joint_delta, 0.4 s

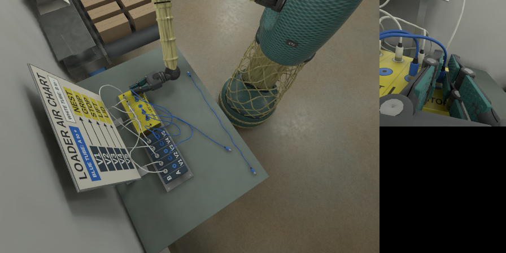R joints 126 59 9 112 -14 79 142, 761 -631 909, 84 -54 0, -54 -84 1, 12. Torso joints 610. Base. Camera 1116 -164 1809, -32 -12 -94, -45 89 4

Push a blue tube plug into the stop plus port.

R500501500501499501500515 B500500500
